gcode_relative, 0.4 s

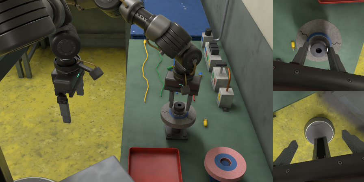R 381 -71 253, 0 0 -100, 0 -100 0, 110. L 685 118 132, 0 0 -100, -99 13 0, 47. Camera 657 -711 842, -12 77 -62, 99 16 1

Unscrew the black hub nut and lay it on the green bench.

T2 G91 G1 X0.7 Y0.0 Z0.3 A0.1 B0.2 C10.3 S35.4
